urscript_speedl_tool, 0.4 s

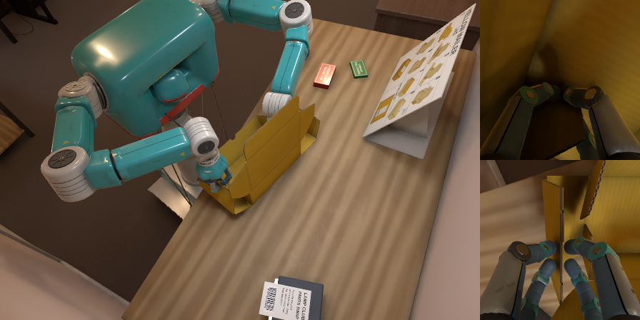R -161 815 459, 0 100 -1, 100 0 2, 17, tips 0 -14 124, 15 0 124, 0 16 123, -15 0 123. L 40 923 620, 8 99 -7, -89 4 -44, 4, tips 0 7 123, 6 0 121, 0 -10 122, -7 0 123. Base. Camera 939, -10 83 54, 99 12 0

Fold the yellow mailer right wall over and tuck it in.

speedl(in_tool([-0.028, -0.026, -0.037, -0.39, 0.37, -0.02]), a=5) # right
rq_move(87) # right
set_thumb([0.000, -0.066, 0.001]) # right
set_index([0.064, 0.000, 0.000]) # right
set_middle([0.000, 0.065, 0.002]) # right
set_ring([-0.067, 0.000, 0.000]) # right
speedl(in_tool([0.000, 0.000, 0.000, 0.00, 0.00, 0.00]), a=5) # left
rq_move(255) # left
set_thumb([0.000, 0.000, 0.000]) # left
set_index([0.000, 0.000, 0.000]) # left
set_middle([0.000, 0.000, 0.000]) # left
set_ring([0.000, 0.000, 0.000]) # left
set_base([0.000, 0.000, 0.000])
